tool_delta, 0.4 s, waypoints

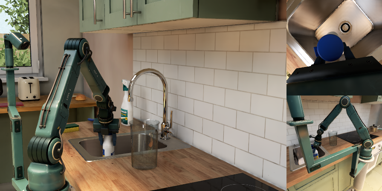R -160 437 1510, 3 91 40, 100 1 -8, 48. Camera 1379, 0 14 99, 100 0 0

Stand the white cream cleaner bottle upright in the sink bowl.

R497500503500500500494
